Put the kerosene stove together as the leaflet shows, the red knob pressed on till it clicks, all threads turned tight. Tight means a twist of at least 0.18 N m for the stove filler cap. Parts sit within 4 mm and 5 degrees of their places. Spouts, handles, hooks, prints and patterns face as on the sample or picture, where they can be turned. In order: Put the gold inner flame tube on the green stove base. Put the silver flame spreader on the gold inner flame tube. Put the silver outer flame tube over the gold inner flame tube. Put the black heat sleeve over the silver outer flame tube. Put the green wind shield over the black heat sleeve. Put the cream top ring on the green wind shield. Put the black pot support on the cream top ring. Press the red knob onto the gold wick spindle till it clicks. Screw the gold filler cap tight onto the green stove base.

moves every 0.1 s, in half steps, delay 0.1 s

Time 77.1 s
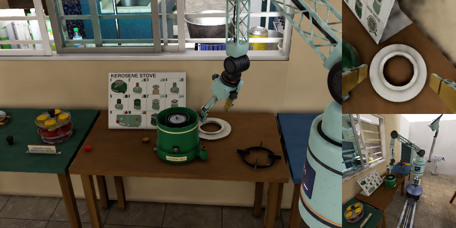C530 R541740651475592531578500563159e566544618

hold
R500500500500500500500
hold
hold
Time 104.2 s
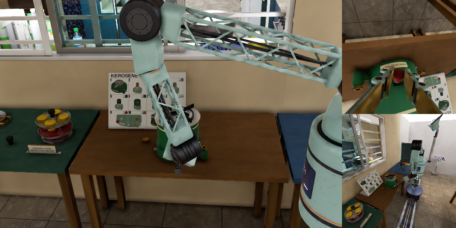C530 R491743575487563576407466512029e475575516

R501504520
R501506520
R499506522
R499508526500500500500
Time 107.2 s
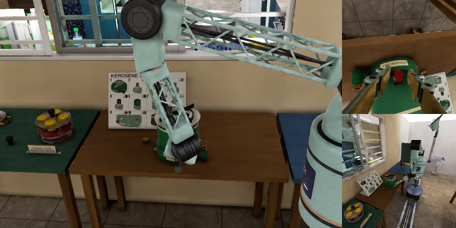C530 R491743576487563576407466512048e475575517

R500484472500500502500
R494472469496500503500
R485458474491502507500
R473442488486506514500
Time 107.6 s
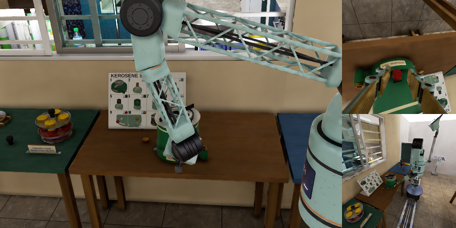C530 R490737571485565574408463513048e477567511

R463432507479508519500
R454426526475508523506
R449422538473506525500
R446422543473506525500
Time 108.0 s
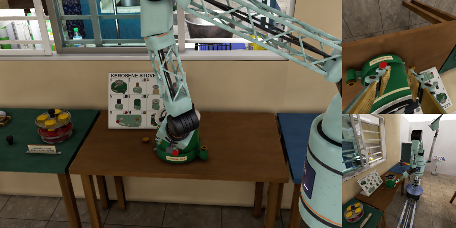C530 R480722574478573565416452525049e491542522

R445422551471506524500
R442426559471506524500
R445430567471504524500
R444438575473502521500
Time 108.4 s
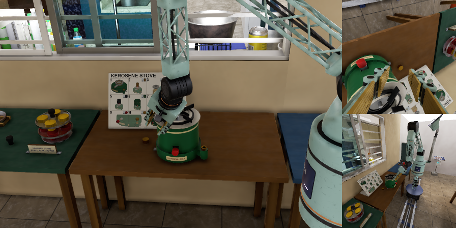C530 R468706586468580550427445540054e510521538

R447448584474500517500
R450462590476500513500
R457480599477498507500
R463500600478498499500
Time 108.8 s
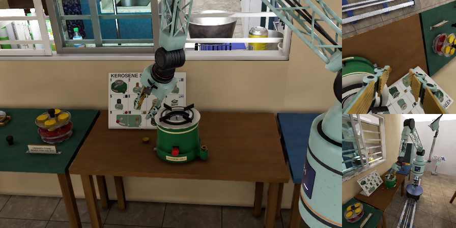C530 R457698605462585536431448551054e524515553

R471522597481496493500
R481530580487496492500
R495524552493498493500
R497516524497498496500
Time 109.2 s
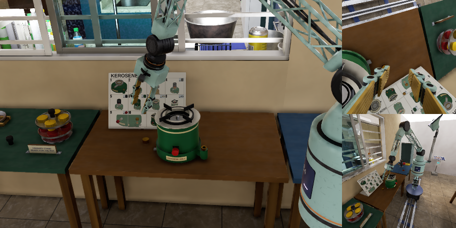C530 R453703621468592524427460555054e526522567

R494514511498498498500
R496516514498498498500
R500516514496498497500
R498516514496498497500
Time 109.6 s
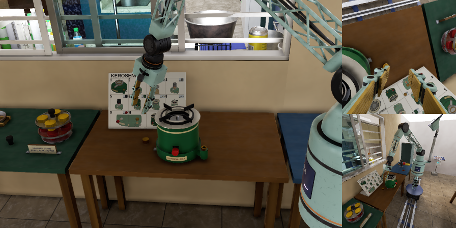C530 R453706624470593521425463555054e525526570

R498516514496498497500
R498514514496500497500
R498514514497500496500
R500526518493498493500
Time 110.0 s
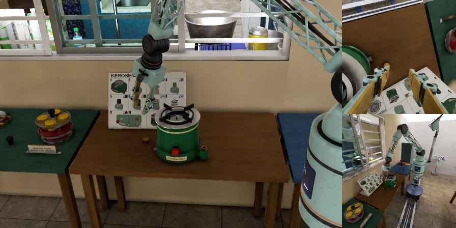C530 R452710627473595518423467555054e524529573

R504554529483494488500
R507580539476490481500
R507592535472488480500
R509586525474488483500
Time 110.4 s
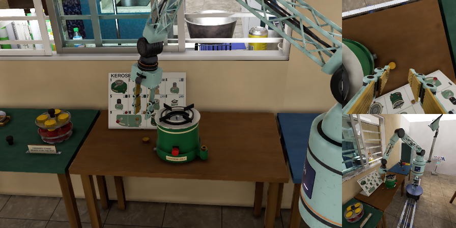C530 R454725634486599501417487554054e520548585

R510576517479490487500
R507564509487492492500
R504542503494496497500
R502520500
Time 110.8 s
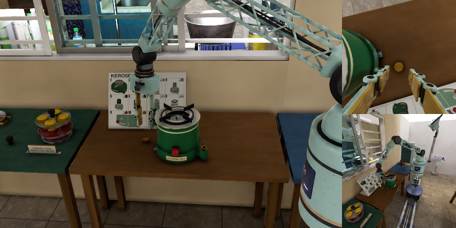C530 R455739636494599488413501549054e517566594

R500508500500500502500
hold
hold
hold
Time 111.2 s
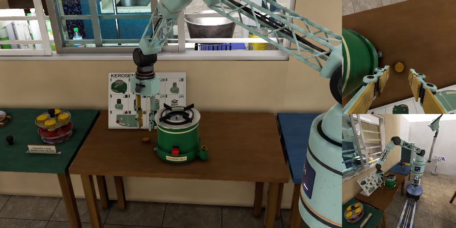C530 R455740636493599488413500549054e517567594

R498504500
R498514498
R497530496
R497546494502500500500
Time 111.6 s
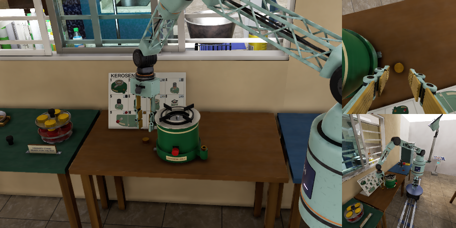C530 R455743636493599488413500549054e516569594

R497554492
R497554492
R497544496
R499534496
